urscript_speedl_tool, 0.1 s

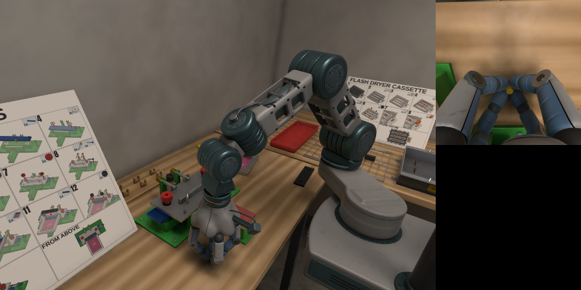R 17 530 481, 0 100 0, -99 0 -15, 11, tips 0 -13 157, 16 0 158, 0 17 158, -14 0 156. Base. Camera 551, 2 44 90, 100 -5 0

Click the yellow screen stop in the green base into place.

speedl(in_tool([-0.076, 0.052, -0.119, 0.00, 0.00, 0.77]), a=5)
rq_move(255)
set_thumb([0.000, 0.000, 0.000])
set_index([0.000, 0.000, 0.000])
set_middle([0.000, 0.000, 0.000])
set_ring([0.000, 0.000, 0.000])
set_base([0.000, 0.000, 0.00])
